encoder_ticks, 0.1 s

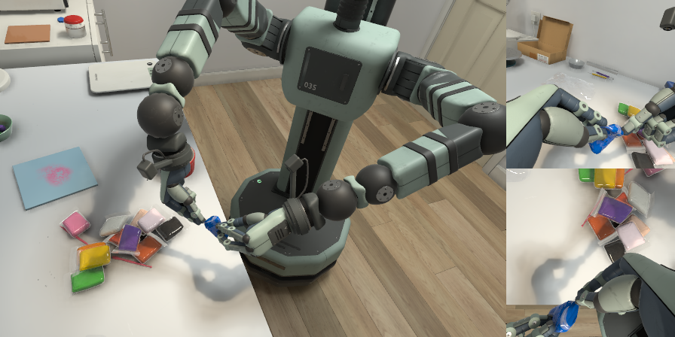R joints 128 6 16 66 -2 -57 99, 628 -96 113, 11 81 -58, 2 -58 -81, 0, tips 12 35 105, 14 41 105, 5 38 53, -8 36 47. L joints 109 25 56 85 0 1 3, 634 -40 126, 0 -88 -47, -100 0 0, 0, tips 11 -31 106, 20 -40 105, 6 -44 106, -8 -37 47. Torso joints 550. Camera 950 95 623, -68 -21 -70, -40 91 11
3508,2117,2227,2797,2030,1401,3178,0,12,35,105,14,41,105,5,38,53,-8,36,47,3283,2334,2688,3016,2044,2065,2077,0,11,-31,106,20,-40,105,6,-44,106,-8,-37,47,550

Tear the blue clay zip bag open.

3510,2124,2219,2800,2030,1398,3173,0,18,74,81,22,7,80,5,38,53,-8,36,47,3284,2339,2688,3017,2043,2063,2077,0,18,-71,82,14,-22,95,3,-24,94,-8,-37,47,550
